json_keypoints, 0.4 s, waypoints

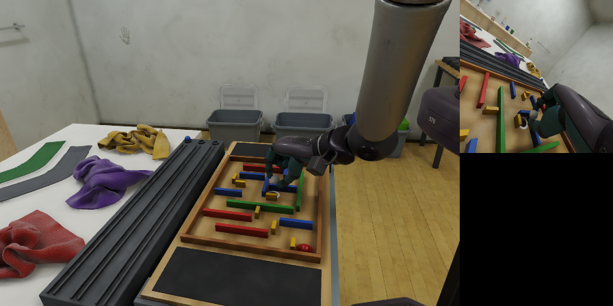R 416 -129 112, 25 -31 -92, 57 -71 40, 7, tips 15 30 124, 16 61 125, 7 44 66, -10 42 59, -22 41 54. Base. Camera 561 451 481, -7 -89 -45, -99 11 -6
{"arm": {"points": [385.8, -91.1, 221.6, 407.9, -119.2, 106.2, 423.6, -138.6, 117.1], "thumb": [15.5, 30.3, 124.2], "index": [15.6, 61.3, 125.0], "middle": [6.8, 43.9, 66.4], "ring": [-9.7, 41.9, 59.1], "little": [-21.7, 41.1, 53.5]}, "base": [0.0, 0.0, 0.000]}

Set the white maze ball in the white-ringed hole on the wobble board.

{"arm": {"points": [386.8, -92.4, 220.2, 410.9, -123.0, 106.2, 422.4, -137.2, 114.2], "thumb": [16.1, 36.1, 122.9], "index": [16.3, 56.1, 123.5], "middle": [6.6, 43.8, 67.1], "ring": [-9.7, 42.0, 58.9], "little": [-21.5, 41.1, 53.4]}, "base": [-0.1, -0.1, 0.000]}
